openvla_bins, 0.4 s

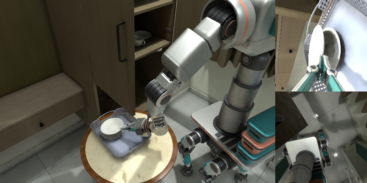R 633 -439 1300, 0 78 63, 88 -30 37, 144. L -91 227 1322, -82 12 57, 41 81 42, 1. Camera 1588, 0 -78 -63

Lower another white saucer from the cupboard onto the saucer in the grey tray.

128 128 128 128 128 128 255 128 142 137 121 138 115 0
